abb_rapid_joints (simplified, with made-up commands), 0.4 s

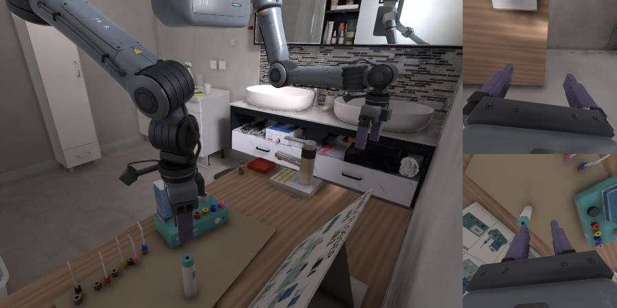R joints 59 55 -93 82 -59 -13 43, 439 -393 963, 0 0 -100, -94 33 0, 41. L joints 15 1 1 85 5 -100 -6, 518 266 1013, 0 0 -100, 0 100 0, 94. Torso joints 670. Base. Camera 823 -595 1320, -69 60 -41, 65 76 0
T_ROB_R: MoveAbsJ [58.7,55.4,-92.9,82.0,-58.9,-13.1,42.7], v10, fine, tool0;
T_ROB_R: g_MoveTo 41.0;
T_ROB_L: MoveAbsJ [14.8,1.1,0.6,84.7,5.5,-99.5,-6.3], v10, fine, tool0;
T_ROB_L: g_MoveTo 94.0;
Set_torso [670.0];
Set_base [0.0,0.0,0.0];

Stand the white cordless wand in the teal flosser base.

T_ROB_R: MoveAbsJ [58.4,49.5,-92.5,69.3,-57.7,-9.7,39.8], v150, fine, tool0;
T_ROB_L: MoveAbsJ [14.8,1.1,0.7,84.7,5.4,-99.5,-6.3], v10, fine, tool0;
Set_base [-0.1,0.0,0.0];
